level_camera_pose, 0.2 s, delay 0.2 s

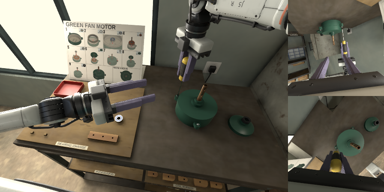R 157 357 424, 0 100 0, 39 0 -92, 29. L 9 309 295, 93 6 35, -35 0 94, 60. Base. Head 12 49. Camera 533, 0 75 66, 100 0 0
R539589356500600500539500408029 L502577324593506535465500594060 B500500500 E500500

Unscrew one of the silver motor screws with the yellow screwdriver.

R539590356499600500598501481000
